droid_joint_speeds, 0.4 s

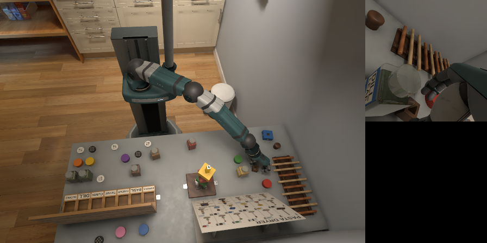R joints -51 76 45 19 -14, 550 616 56, 16 -3 -99, 47 88 5, 46, tips 15 16 124, 21 77 125, 4 77 125. Torso joints 696. Base. Camera 841 129 1115, -50 8 -86, 11 99 3

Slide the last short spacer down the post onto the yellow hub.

[-0.01, 0.18, -0.18, -0.01, 0.00, 0.52, 0.000, 0.000, 0.000, 0.000, 0.000, 0.000, 0.000, 0.000, 0.000, 0.000, 0.000, 0.000, 0.000]
